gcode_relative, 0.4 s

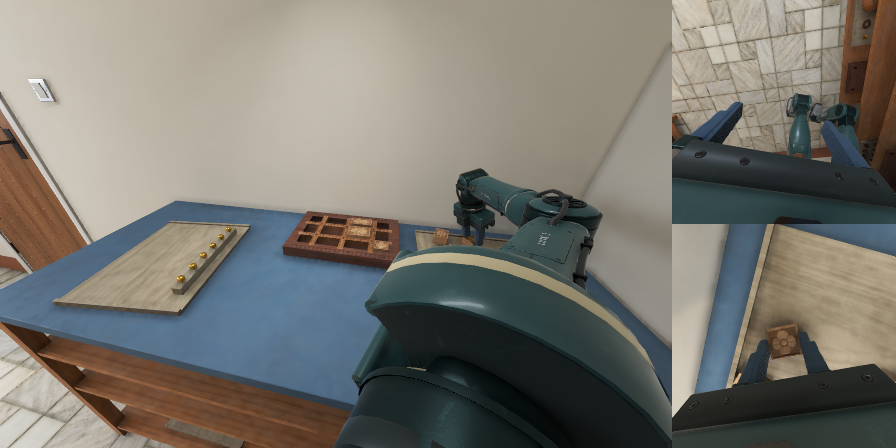R 49 -848 52, -22 -26 -94, -77 64 0, 42. L 300 279 148, 1 1 -100, 0 -100 -1, 110. Base. Head -57 30. Camera 78 -76 466, 47 -73 -50, -84 -54 0

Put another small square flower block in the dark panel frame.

T1 G91 G1 X10.6 Y1.9 Z43.5 A0.0 B-0.1 C2.5 S32.8
